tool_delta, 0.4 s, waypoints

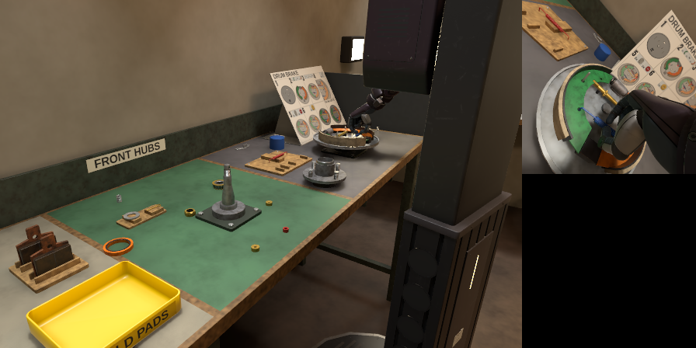R 348 341 1276, 7 100 1, -79 5 61, 1, tips 15 28 90, 16 46 92, 5 38 54, -8 35 49, -18 35 44. Base. Camera 412, 0 36 93, 100 0 0

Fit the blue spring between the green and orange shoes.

R502499502500501500499t500505498i501496498m500500500r500500500l501499501 B500500500
